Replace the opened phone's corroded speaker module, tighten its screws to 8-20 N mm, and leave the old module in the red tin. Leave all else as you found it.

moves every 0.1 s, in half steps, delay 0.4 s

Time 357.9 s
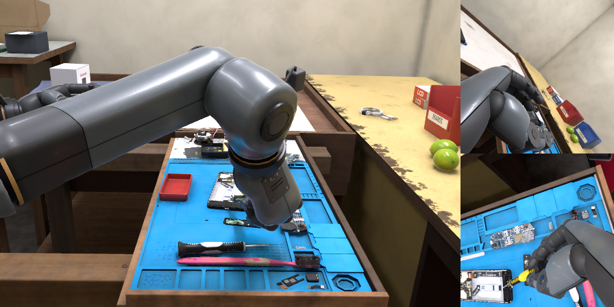C521 R513568388469552580561575475003t516536623i524557624m506554624r486542557e430534317 L447544435600501495495505400043t517483624i526424625m506424625r487460567e388468440

hold
R500504500
hold
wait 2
R499500498
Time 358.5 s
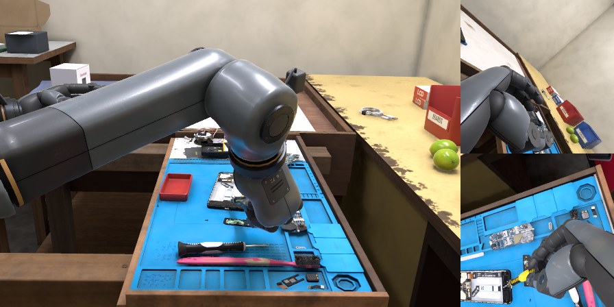C521 R513568388469552580561575475003t516536623i524557624m506554624r486542557e430535318 L447544435600501495495505400043t517483624i526424625m506424625r487460567e388468440

R499502498
hold
hold
R498500501
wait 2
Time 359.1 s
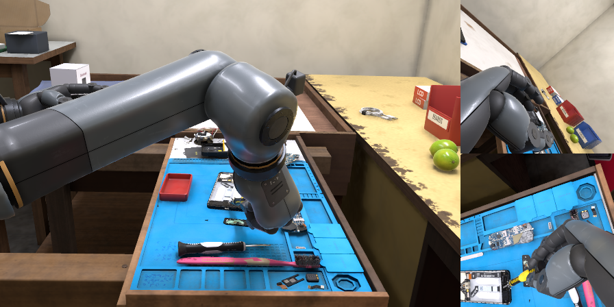C521 R513569388469552580561575475003t516536623i524557624m506554624r486542557e429535317 L447544435600501495495505400043t517483624i526424625m506424625r487460567e388468440

R500500500
hold
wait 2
R500500500
hold
